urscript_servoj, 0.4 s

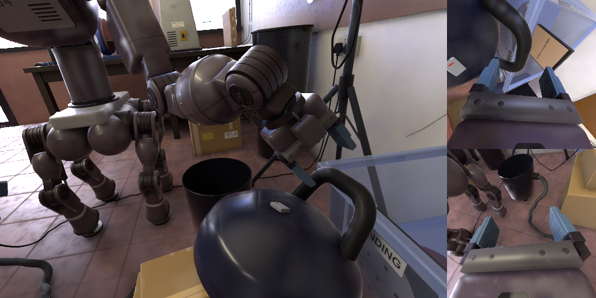R joints 56 27 -20 84 91 -85 89, 578 -43 506, -42 83 -36, 90 43 -7, 94. L joints 67 27 40 78 -24 -80 -24, 750 619 590, 13 60 -78, -12 80 59, 75. Torso joints 20. Camera 1046 424 776, -90 9 -43, 15 99 -9
servoj([0.9705, 0.4713, -0.3429, 1.4691, 1.5936, -1.4783, 1.5551]) # right
rq_move(0) # right
servoj([1.1648, 0.4720, 0.7000, 1.3599, -0.4243, -1.3938, -0.4184]) # left
rq_move(52) # left
set_torso([0.020])

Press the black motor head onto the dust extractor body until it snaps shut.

servoj([1.1775, 0.5077, 0.7063, 1.2234, -0.4175, -1.2957, -0.3899]) # left
rq_move(81) # left
